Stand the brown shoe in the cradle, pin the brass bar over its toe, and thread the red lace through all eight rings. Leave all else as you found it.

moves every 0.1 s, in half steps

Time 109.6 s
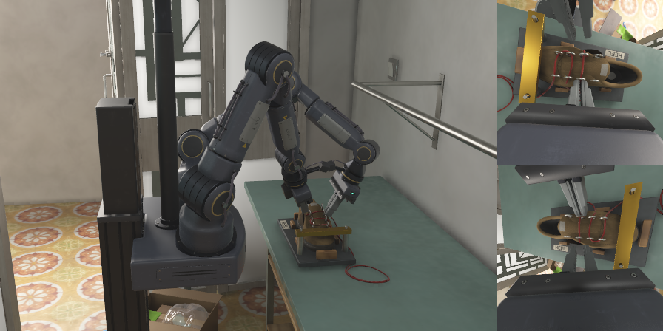C517 R545656643523584549529542414013e515539577 L563663650455589510480480596002e531568675

R500510507497500510500
R503518512496500516500
R505522513494502518500
R503520512494502515500
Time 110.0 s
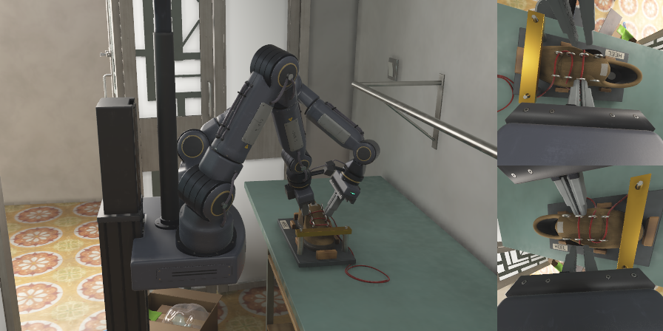C517 R545659645515587547524543413013e518542580 L563663650455589510480480596002e531568675

R502518511497500510500
R502516511498500506500
R501516508
hold
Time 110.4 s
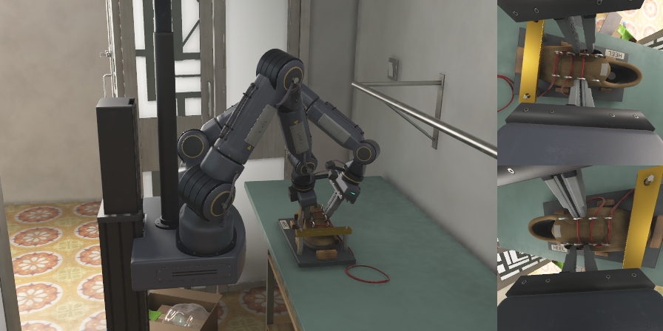C517 R546663648510589545522542412013e522544584 L563663650455589510480480596002e531568675

R499502502
hold
R500498500501500498487
hold
R497498500500500500500
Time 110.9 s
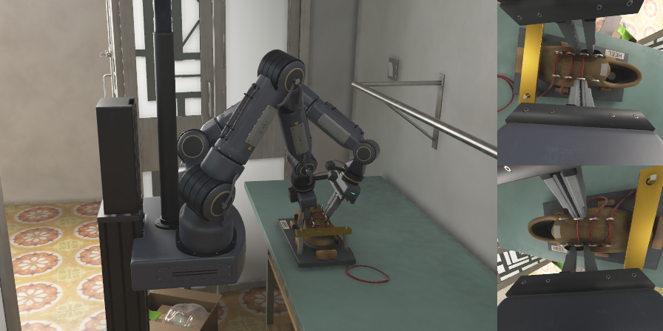C517 R546663648511589545522542412013e522545584 L563663650455589510480480596002e531568675

hold
R498500499
R498500499
hold
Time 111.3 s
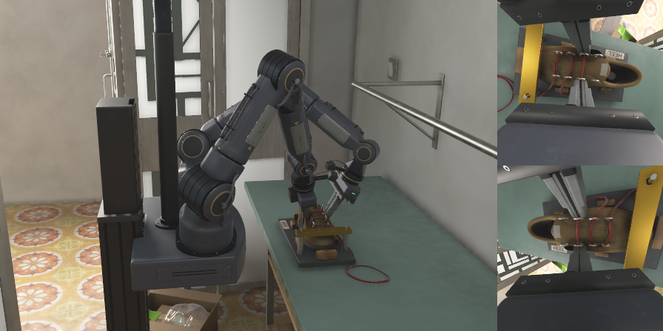C517 R546663648510589545522542412001e522545584 L563663650455589510480480596002e531568675

hold
L498500499500500500513
hold
hold
hold
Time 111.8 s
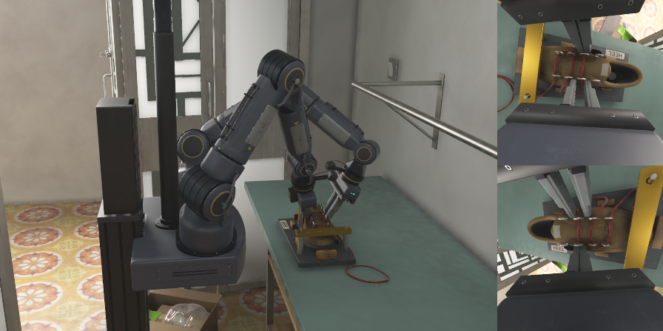C517 R546663648510589545522542412001e522545584 L563663650455589510480480596015e531568675

L497498500
hold
R491496499500502500500 L498492499497498498500
R481492496497504500500 L501480496492496497500
R469484495496506502500 L501466496485494494500
R457476494494510501500 L497458493477490491500e473476547
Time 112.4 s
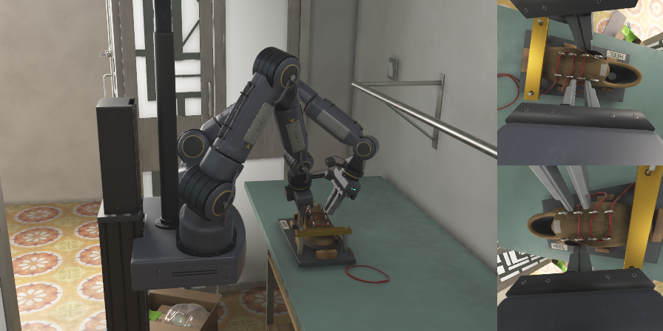C517 R543662647511589544519541411001e518542585 L564660650457590504478485596015e529565678

R451468492494512501500 L485458494471488489500
R444462492492514501500 L464466496467486488500
R443460491490514503500 L446474496465486487500
R441460492490514503500 L436480496465486487500
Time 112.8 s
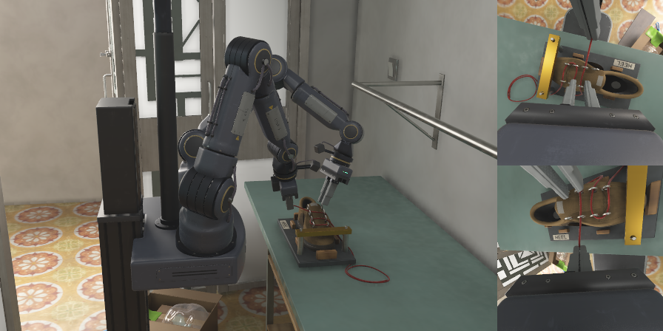C517 R533655646513592538510537408001e500536588 L558653649465592480469509595015e519558691

R441460492490514503500 L434482497465486487500
R444460492492514501500 L432482498464486489500
R449464493493514503500 L434482499464486489500
R457470494494510501500 L434482499467486488500
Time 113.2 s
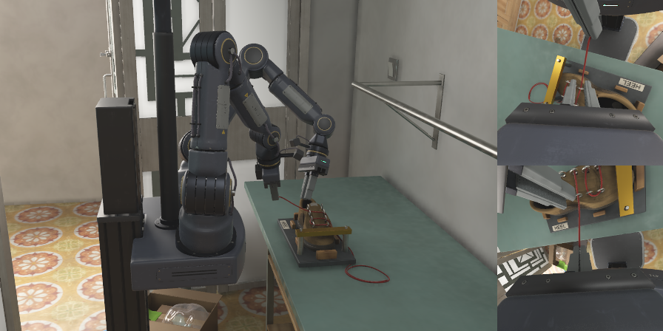C517 R523648644515594532502532405001e480533587 L546650649475587457462532587015e504551704

R472482495497506500500 L445484498471488489500
R488492496497502500500 L460488498477492494500
L475492497485496497500
L487496498
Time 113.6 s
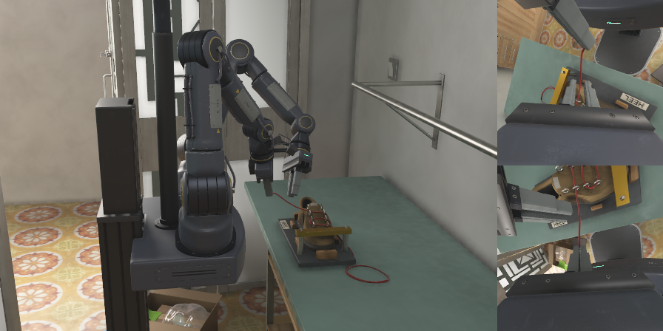C517 R518644644516595529497530404001e475532586 L536647649484578439459551576015e493549710

hold
hold
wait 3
L498498499
R498500496
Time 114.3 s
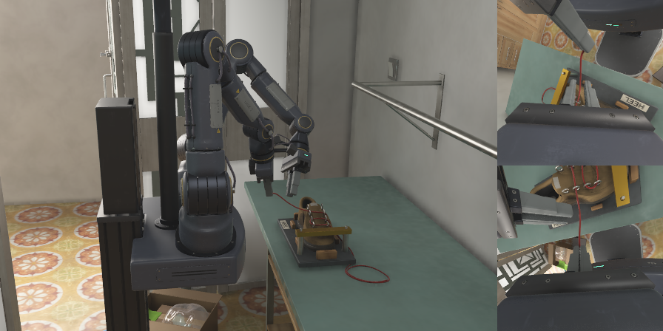C517 R519645644515595529497529404001e475532586 L535647649484578439459551575015e493549711

hold
hold
hold
L496504495500498503500
L496510492500496507500
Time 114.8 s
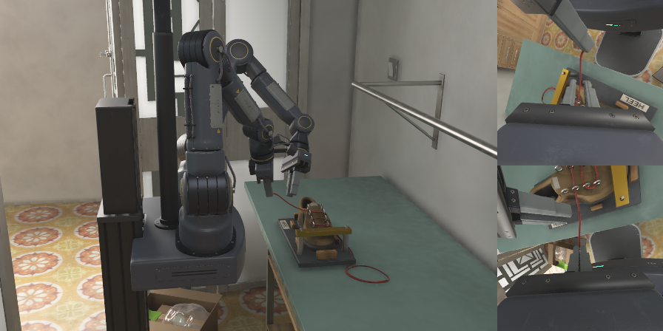C517 R518645644515595529497529404001e475532586 L535647649484578439458551575015e493549711

L495516487499494509500
L494520484499494509500
L494518484
L493516485
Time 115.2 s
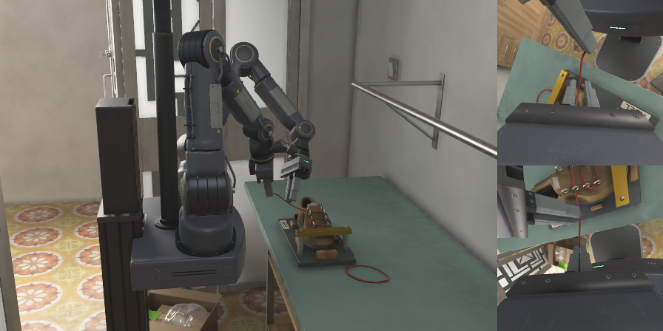C517 R519645644515595529497529404001e475532586 L534651646481576438453549573015e497551711

L497508490
L496504495
hold
L498498499500500500484
L498498499
hold
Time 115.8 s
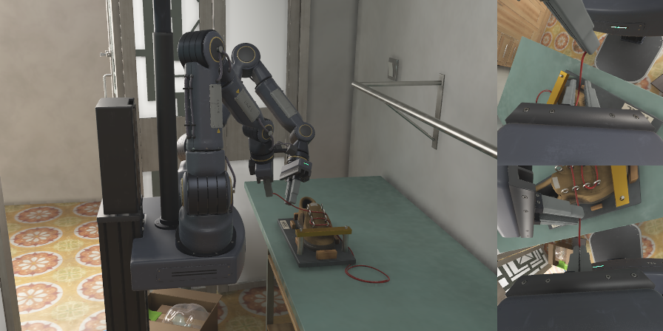C517 R518645644515595529497529404001e475532586 L534652645482576438453549573015e499552711

hold
hold
hold
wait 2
R497498498500500500513
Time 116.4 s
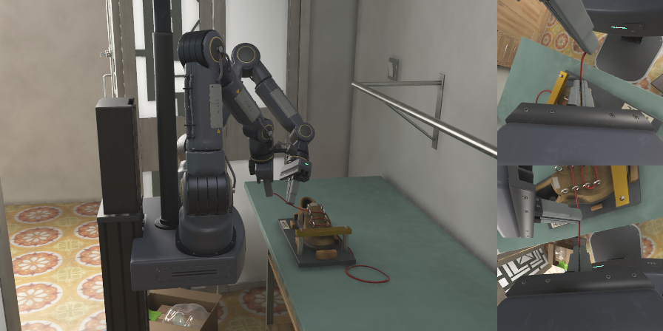C517 R518645644515595529497529404001e475532586 L534652645482576438453549573002e498552711

hold
hold
R498500499
hold
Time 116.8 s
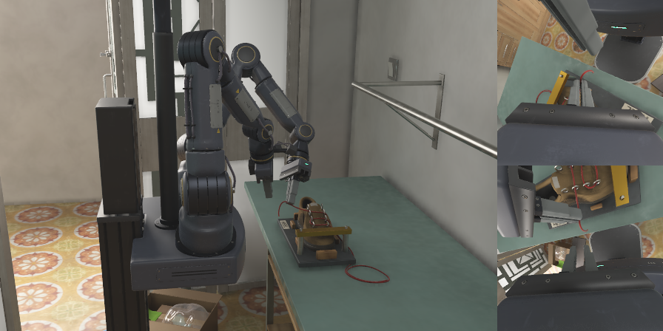C517 R518645644515595529497529404014e475532585 L534652645482576438453549573002e498552711

hold
R500498497501496498520 L497498500501502498500
R501498491501490498500 L495498504503508495500
R502500484500482497500 L490498510507516493500
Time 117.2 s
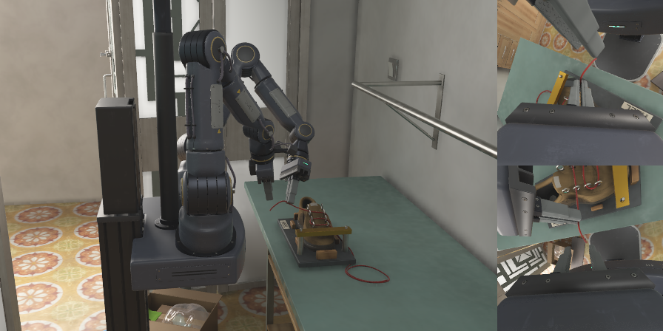C517 R519645643515594530502530405034e476532584 L534652646481577439456549576002e498552711

R504500478498472496500 L488498516513524489500
R506500475496466495500 L486498520515530486500
R507500473497462493500 L484496523516532484500
R507500473497460493500 L483496524517534487500
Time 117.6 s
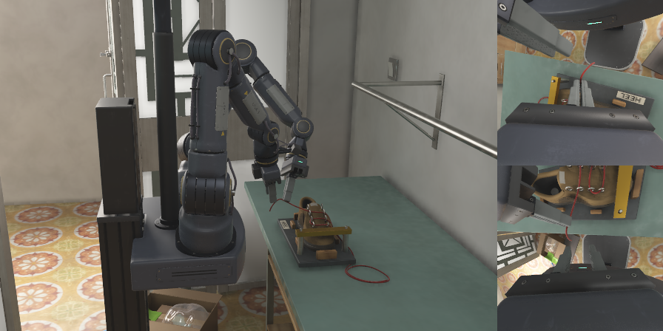C517 R520645638511594531526527407034e482531579 L531652650477585452478543587002e496549708

R509500474499460494500 L484496526517536487500
R510500475499462494500 L486496522515536489500
R512500477500462493500 L485496524514536490500
R512498479500462493500 L485496524516536492500
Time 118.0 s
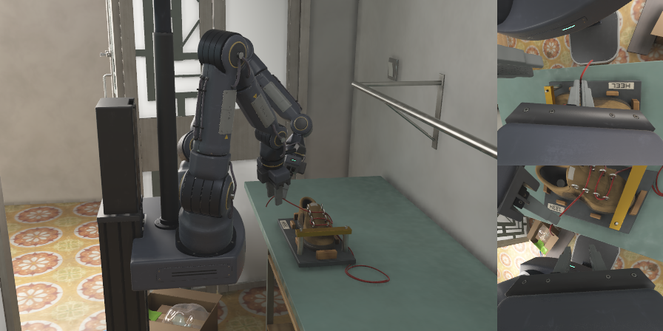C517 R522645634507594533549525416034e488531572 L529651655474590465501536593002e494546705

R515500479500460493500 L485496524515536493500
R516500482500460493500 L485494524515536496500
R516500482500460493500 L485494524515538496500
R516498484500462493500 L485494524514538498500
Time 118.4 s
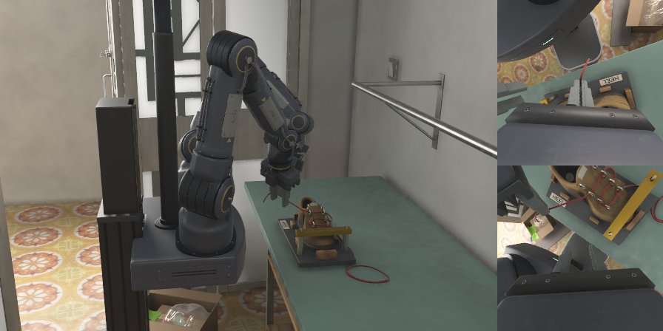C517 R526645630501594534574522436034e494532567 L526650661471594485530524592002e493545703

R518498486503460492500 L485496524513538499500
R519500487503460492500 L487494525512536501500
R519500487503460492500 L487494525513538502500
R520500490504462491500 L486494522512538504500
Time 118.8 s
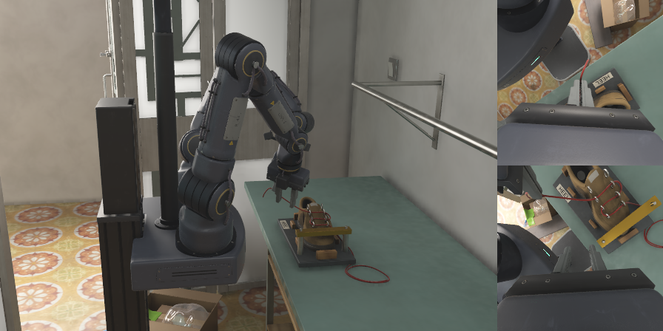C517 R530645627497593536589519459034e498533564 L523649666468595501553517583002e493544702

R519500491504462491500 L486496520510538503500
R520500492504462491500 L490496515507538500500
R521500495506462492500 L491496509505538496500
R522500496506462492500e522508501 L494496498502540494500e494498501
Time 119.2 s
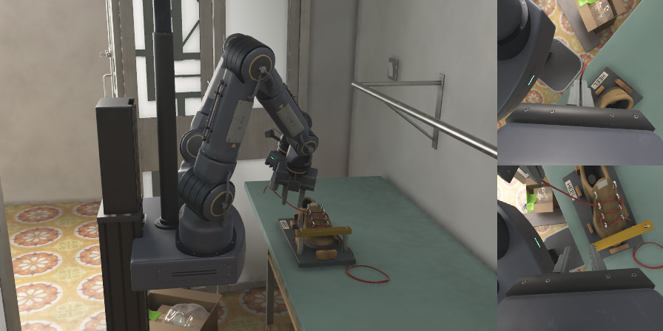C517 R535645626492592538598514485034e503535562 L522649669471595514574513566002e494544700

R522500496506462492500 L496498492499538492500
R523500499507462490500 L495498489497538490500
R522500501507462490500 L499498487495538489500
R520500502507462490500 L499500487497538490500
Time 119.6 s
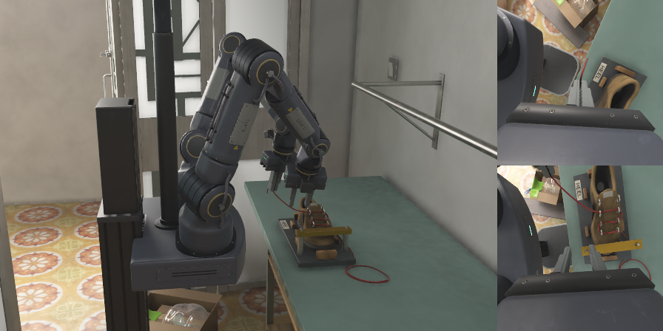C517 R539646626488591539599509509034e508537562 L521649667480596518588509547002e491543700

R522500504507462490500 L499500487499538492500
R523502506510462490500 L499500487500538490500
R520502507510464490500 L501498488501538491500
R520502510510464490500 L502498487501540491500
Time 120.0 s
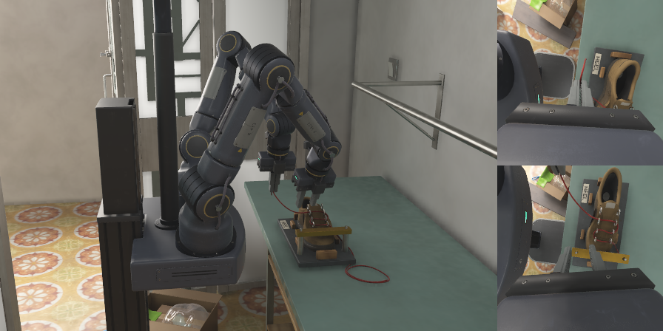C517 R544646627483590541592500539034e514540561 L522649664493597522598503517002e490542699

R520502510510464490500 L502500487503540492500
R521502512510462490500 L504500488505538493500
R521502515510462490500 L504500488505538493500
R520502517511464488500 L504500488507538493500
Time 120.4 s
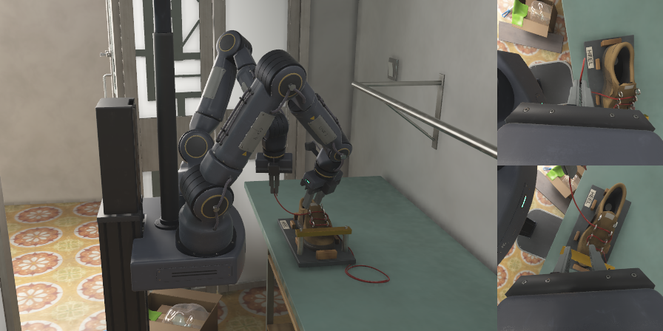C517 R549647630478588542579490561034e521543562 L523649662505597525600498490002e490541698

R519504518513464489500 L504500488507538493500
R518504520513464489500 L505502486509540494500
R516504522513464489500 L507502487509538494500
R514504525514466488500 L508502489512536494500
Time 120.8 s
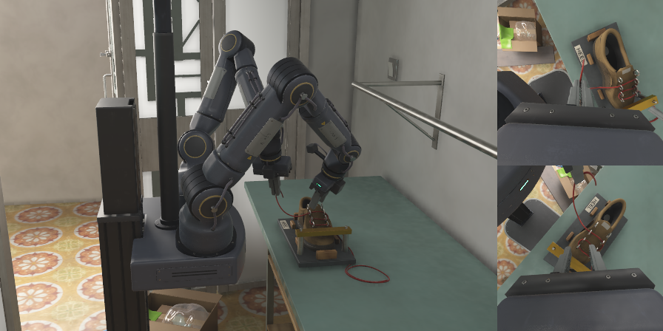C517 R553648634474586544559479578034e527547562 L524649659516594529593495464002e492541695

R514506525514466488500e531522512 L507500487512538494500
R515506528514464488500 L507500487513538495500
R512506531514464488500 L508502489515538496500
R511508533515464489500 L509502487515536496500
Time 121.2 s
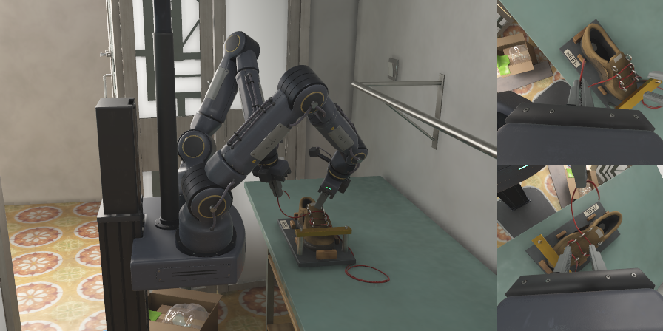C517 R556649640470584545536466587034e534552564 L526650657527591532580497440002e496541692

R510508534515466489500 L509502487517536497500
R508508533515468489500 L508502489518534496500
R507506535515468489500 L510504490518534496500
R505506531514472490500 L511504488520534497500e534514477
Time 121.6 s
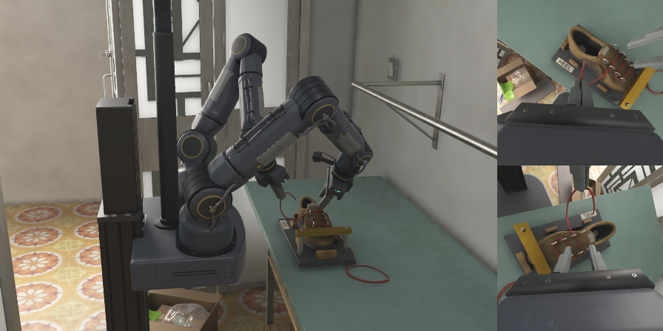C517 R558651647466582546512455589034e540558566 L529651654538585535562504422002e501543687

R504504525511478491500 L511504488521534498500e536514474
R501502516506488495500 L511504488521534498500
R500500507 L511502488521532498500
L508502489518526498500
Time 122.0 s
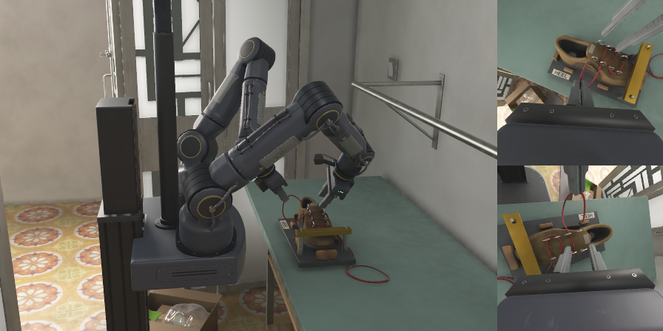C517 R559652650464581547504452587034e543561568 L531651652547580537545515412002e507545681

L506502492514520498500
R498498499 L503502495508512499500
hold
hold
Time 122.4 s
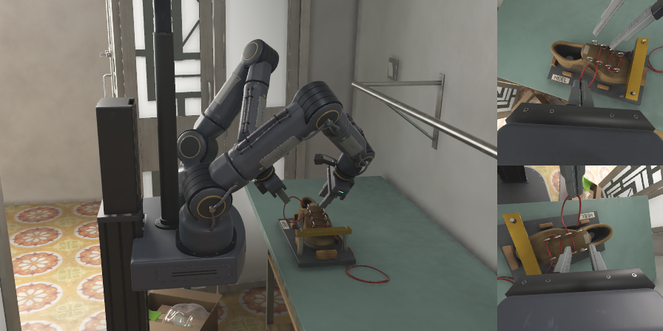C517 R559652650465581547504452587034e543561568 L532652651551577538537521409002e510546678

hold
hold
hold
hold
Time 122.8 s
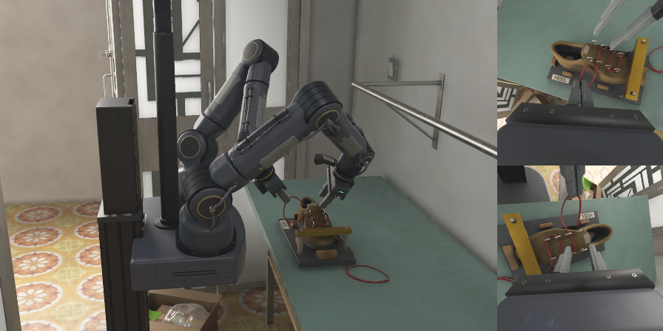C517 R559652650465581547504452587034e543561568 L532652651551577538537521409002e510546678

hold
R499498502
hold
hold
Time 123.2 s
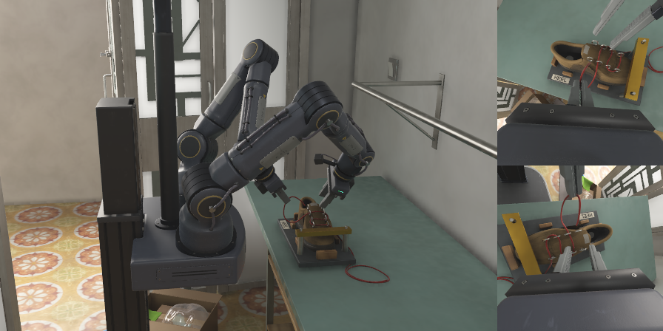C517 R559652650465581547504452587034e543562568 L532652651551577538537521409002e510546678

hold
hold
hold
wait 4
L505502503500502500500
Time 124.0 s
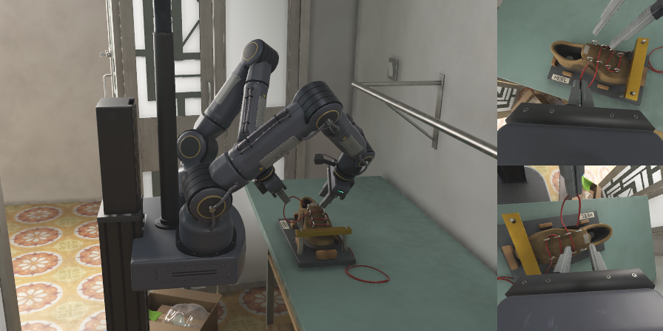C517 R559652650465581547504452587034e543562568 L532652651551577538537521409002e510546678

L511506505
L515506506
L515506503
L510506503
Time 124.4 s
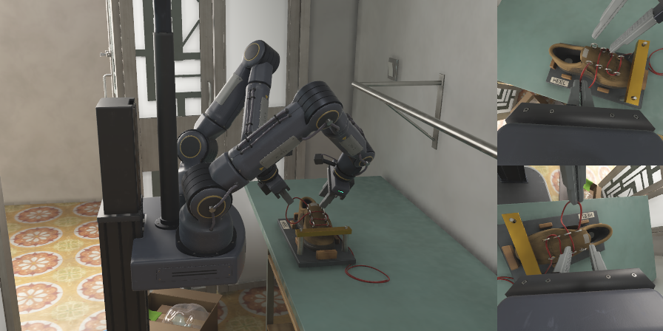C517 R559652650465581547504452587034e543562568 L535653652551577538536521409002e511547679

L506508502
L500514500499500504500
L497524498497500510500
L496534499497500518500
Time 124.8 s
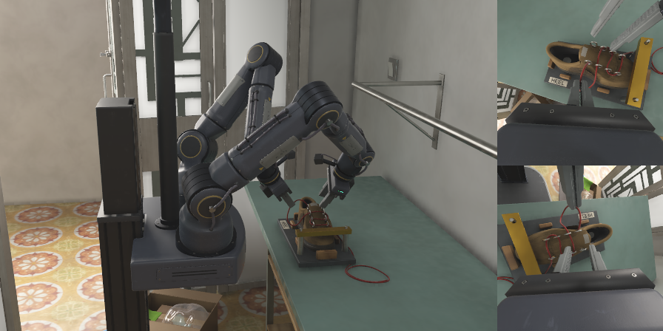C517 R559652650465581547504452587034e543561568 L536656652548579537535521409002e513549679

L499542502496500522500
L509538501496500522500
L520528502496500519500
L526512504498500513500
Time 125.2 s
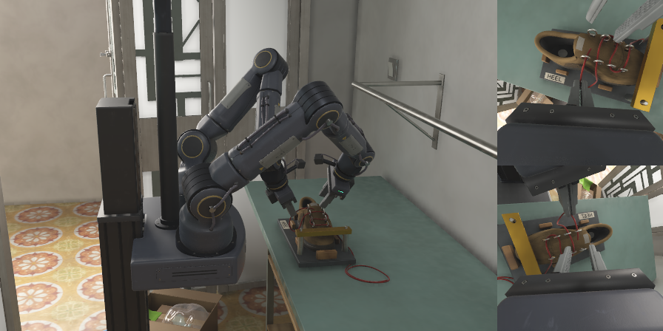C517 R559652650465581547504452587034e543561568 L538664652536586536532524408002e518554682

L526500504499500509500
L516494502
L506496502
hold
